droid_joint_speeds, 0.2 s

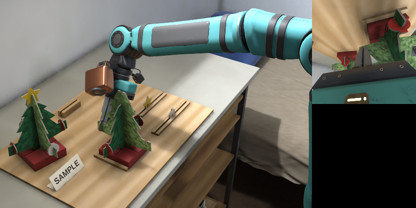R joints 7 6 104 34 74 -102, 706 42 86, 4 53 -85, -100 9 1, 2. Camera 134 877 842, 36 -73 -57, -89 -45 1

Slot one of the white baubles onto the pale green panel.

[0.00, 0.00, 0.00, 0.00, 0.00, 0.00, 0.78]
